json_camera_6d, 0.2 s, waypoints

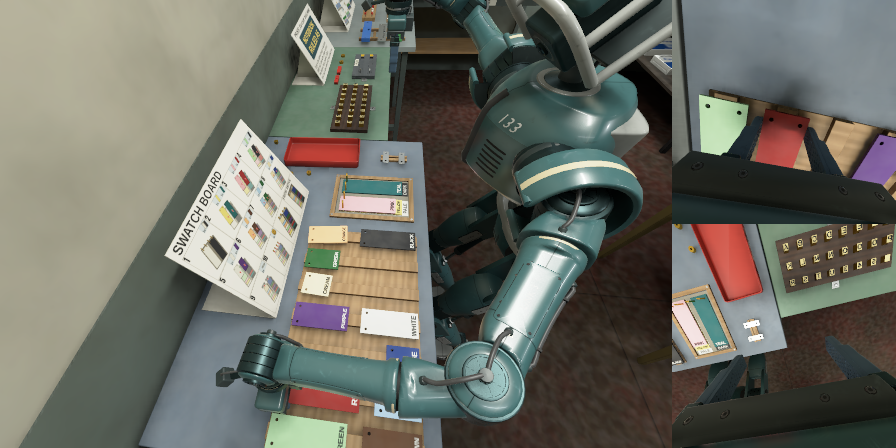R 171 -497 912, 5 61 79, 13 -79 60, 110. L -99 331 623, 6 61 79, 12 -79 60, 58. Base. Camera 1515, -5 -61 -79
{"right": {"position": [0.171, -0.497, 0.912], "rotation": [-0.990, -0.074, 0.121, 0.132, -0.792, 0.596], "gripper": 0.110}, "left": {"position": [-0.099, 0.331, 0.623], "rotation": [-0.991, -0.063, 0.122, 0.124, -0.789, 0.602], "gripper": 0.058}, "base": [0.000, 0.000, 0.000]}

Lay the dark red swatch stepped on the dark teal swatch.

{"right": {"position": [0.171, -0.497, 0.912], "rotation": [-0.990, -0.074, 0.121, 0.132, -0.792, 0.596], "gripper": 0.110}, "left": {"position": [-0.099, 0.330, 0.622], "rotation": [-0.991, -0.063, 0.122, 0.124, -0.789, 0.602], "gripper": 0.046}, "base": [0.000, 0.000, 0.000]}
